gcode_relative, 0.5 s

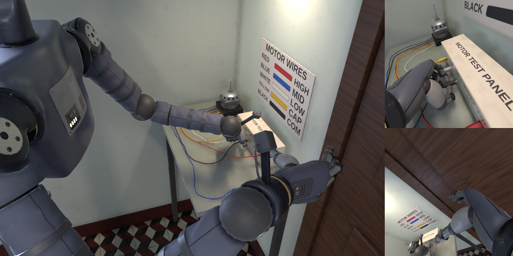R 592 -121 444, 9 96 -26, 100 -10 -1, 96, tips 15 -12 123, 21 106 124, 4 106 125, -13 107 122, -28 104 102. L 569 419 37, 42 11 -90, 26 -97 0, 1, tips 18 -34 106, 19 -57 108, 7 -44 66, -10 -42 59, -21 -41 54. Camera 413 -597 841, -4 81 -58, 100 3 -2

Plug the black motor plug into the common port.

T2 G91 G1 X16.1 Y6.1 Z0.1 A0.0 B0.0 C0.0 S0.0
T2 M100 (thumb) 1.0 -8.8 -4.8
T2 M100 (index) 2.0 9.0 -5.8
T2 M100 (middle) 0.0 -0.7 -2.2
T2 M100 (ring) -0.4 -1.5 -2.4
T2 M100 (little) -0.6 -1.0 -2.0
